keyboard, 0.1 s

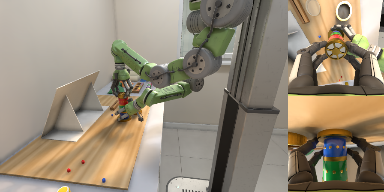R -136 424 847, -62 61 49, -63 0 -78, 81, tips 19 -51 146, 18 46 147, -18 36 146, -18 -35 146. L -130 296 841, 0 100 0, 89 0 -46, 45, tips 19 31 146, 18 -30 146, -18 -26 146, -18 27 146. Base. Camera 1260, -1 34 94, 100 2 0

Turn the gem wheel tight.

R> x17 thumb 0 9 -2 index 0 -13 -5 middle 0 -13 -5 ring 0 12 -5 L> f1 e10 x16 middle 0 0 2
